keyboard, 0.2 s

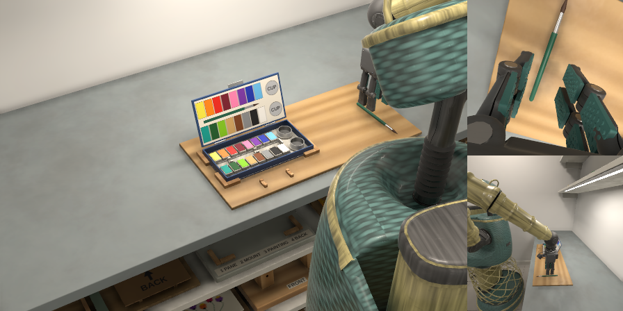R 343 997 1414, 1 100 0, -83 0 -56, 38. Camera 1827, 0 64 77, 100 1 0

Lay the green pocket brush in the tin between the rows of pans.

> d5 f10 w3 e2
